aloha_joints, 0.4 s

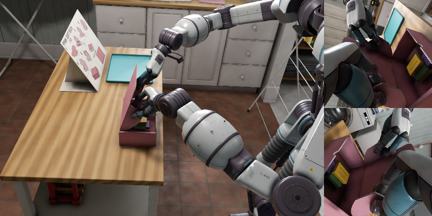R joints 56 52 -58 112 63 -31 -45, 693 -104 1005, 65 13 -75, 6 97 22, 0, tips 21 38 152, 31 55 152, 5 59 153. L joints 45 44 -43 112 62 -41 -52, 694 80 1006, 65 -14 -75, -5 97 -22, 0, tips 22 -38 153, 35 -55 152, 8 -58 153. Torso joints 549. Base. Camera 647 1052 1772, -4 -79 -61, -100 1 6
[0.790, 0.768, -0.755, 1.948, 1.074, -0.715, -0.899, 0.00, 0.022, -0.038, 0.153, 0.035, -0.055, 0.152, 0.008, -0.058, 0.153, 0.970, 0.913, -1.013, 1.951, 1.098, -0.541, -0.780, 0.00, 0.021, 0.038, 0.152, 0.031, 0.055, 0.152, 0.005, 0.059, 0.153, 0.549, 0.000, 0.000, 0.000]

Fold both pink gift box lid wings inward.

[0.607, 0.789, -0.727, 2.023, 0.842, -0.478, -0.955, 0.00, 0.024, -0.063, 0.145, 0.028, -0.044, 0.146, 0.007, -0.050, 0.149, 0.747, 0.921, -0.923, 2.021, 0.744, -0.352, -0.740, 0.00, 0.024, 0.062, 0.144, 0.028, 0.043, 0.146, 0.006, 0.054, 0.150, 0.549, 0.000, 0.000, 0.000]
